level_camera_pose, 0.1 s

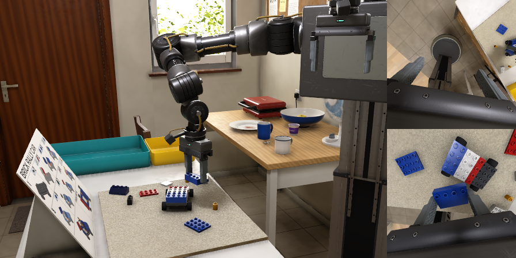R -4 444 1111, 0 100 0, -61 0 79, 62. L 347 96 906, 0 100 0, -82 0 57, 110. Base. Camera 560, -1 25 97, 100 3 0
R499611528500600500439500579062 L587524476500600500418500557110 B500500500

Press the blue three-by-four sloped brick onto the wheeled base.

R492611535500600500414500551052
